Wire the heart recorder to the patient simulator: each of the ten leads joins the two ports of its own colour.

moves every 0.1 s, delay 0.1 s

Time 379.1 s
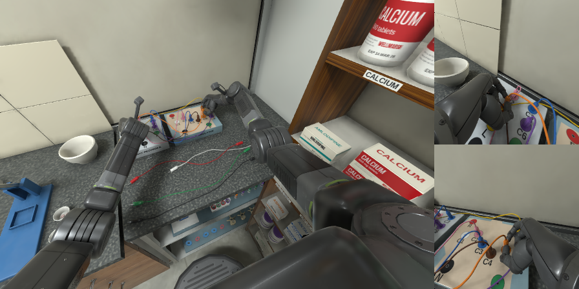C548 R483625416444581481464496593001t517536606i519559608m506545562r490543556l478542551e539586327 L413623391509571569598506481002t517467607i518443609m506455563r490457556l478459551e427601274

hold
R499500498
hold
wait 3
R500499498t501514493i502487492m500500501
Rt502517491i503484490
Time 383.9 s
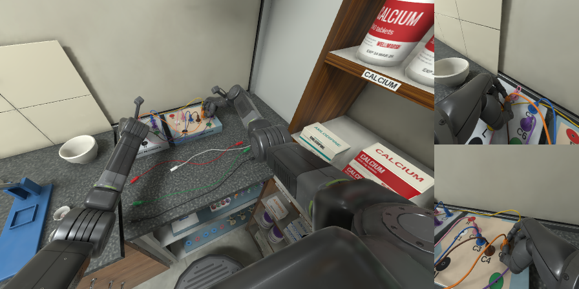C548 R484628416444581482464496593001t518536606i518559608m506545562r490543555l478542551e538585328 L413623392509571569598506481002t517467607i518443609m506455563r490457556l478459551e427601275

R499498498t500499500i500501500
Rt500498500
Rt500497500i500503500
Rt500497500i500503500
Rt500496501i499504500
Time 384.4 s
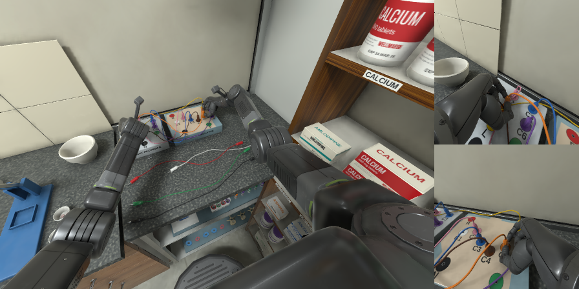C548 R484628416444581482464496593003t518534606i518560608m506545562r490543555l478542551e538586327 L413623391509571569598506481002t517467607i518443609m506455563r490457556l478459551e427601274

Rt500497500m500499504r500498502l500499501
Rm500499506r500497504l501498505
Ri500501499r500498507l500499503
R499498497500500501500m500499505r500499507l500499502
R498495498496500505500r500500506l500500502
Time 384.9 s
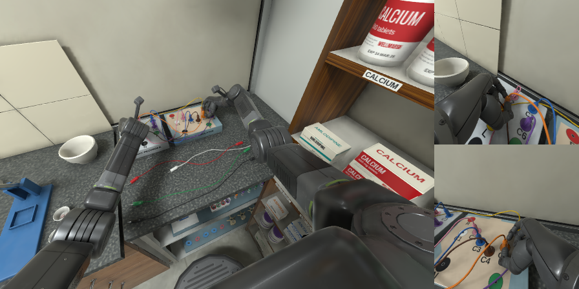C548 R484627416444581482464496593009t518530606i518564608m506544568r490541558l478540554e538585327 L413623391509571569598506481002t517467607i518443609m506455563r490457556l478459551e427601274

R497490498492500510500r500500505
R496484497493500508500
R497484496m500500502r500500501l501499502
R498490496l501499503
Rm500501503
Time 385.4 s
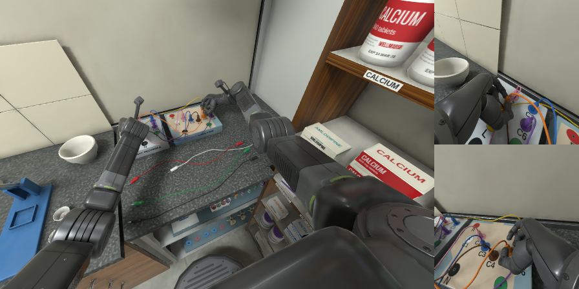C548 R482623416437573475464500593008t518530606i518564607m506543571r490541565l478540557e538579329 L413623391509571569598506481002t517467607i518443609m506455563r490457556l478459551e427601274

hold
Rr500500501
Rm500500501
R500497497
Rt499503500i500498500
R501498497t500505500i501495500
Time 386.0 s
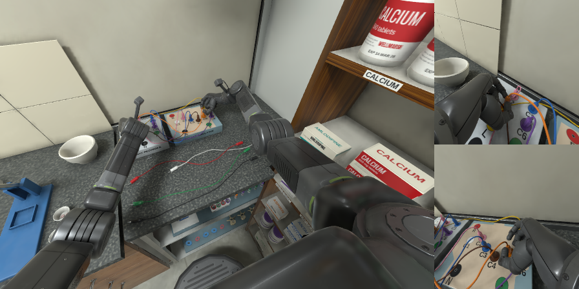C548 R482622416437573475464500593009t518530606i518565608m506544574r490541566l479539559e538580329 L413623391509571569598506481002t517467607i518443609m506455563r490457556l478459551e427601274

hold
Rt500503500i501495500
Ri500495500
Ri500495500
Rt500501500i500495500
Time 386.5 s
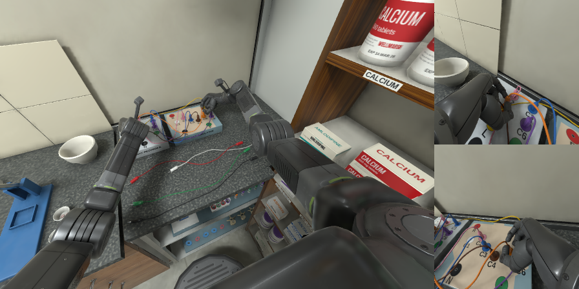C548 R482622415437573475464500593001t518535606i519558608m506544574r490541566l479539559e539581329 L413623391509571569598506481002t517467607i518443609m506455563r490457556l478459551e427601274

Rt500502500i501495500
Rt500503500i501495500
Rt500503500i501495499
Rt500504500i501495499
Rt500505500
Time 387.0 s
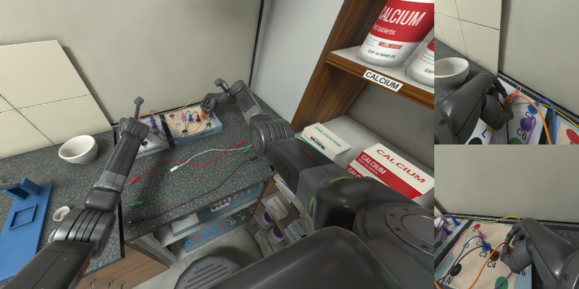C548 R482622415437573475464500593000t518537607i519552609m506544574r490541566l479539559e539581329 L413623391509571569598506481002t517467607i518443609m506455563r490457556l478459551e427601274

R499499498i500499499
Rt500505497i500495496r500500499
R499501497t501511493i502488492m500500497r500500497l500500498
R499502497t502512492i503487491
R499502497t501513492i503486491m500500497r500500497l501500497
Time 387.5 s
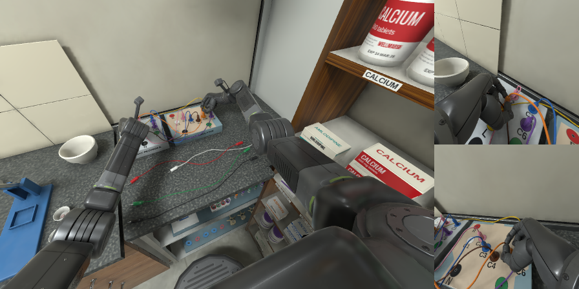C548 R482622416437573476464500593000t518539607i519552608m507544574r490541565l479539559e538580329 L413623391509571569598506481002t517467607i518443609m506455563r490457556l478459551e427601274

R499504497t502516490i504485489m500500497r500500497
R499506497t502518488i504483487m500500497l501501498
R499508498t502520486i504482485m500500497r500500497l500501498
R499509498t503521485i505480484m500500497l500500498
R500510497t503523483i505479482m500500497r500500497l500500498
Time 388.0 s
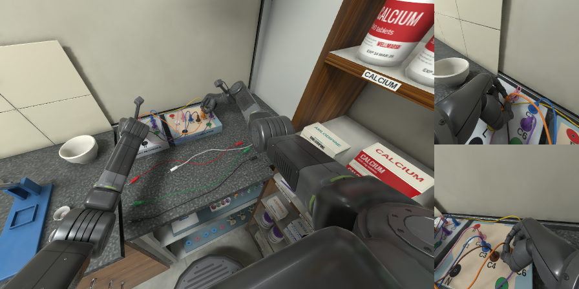C548 R482623417436573476464499593000t519540605i519550607m507544569r490541561l479540555e538577331 L413623392509571569598506481002t517467607i518443609m506455563r490457556l478459551e427601275

R500511496t503523484i505479483m500500497l500501498
Rm500500497r500501497l500501498
Re499492503
Rm500501498l500501499
Rr499501499l500501499
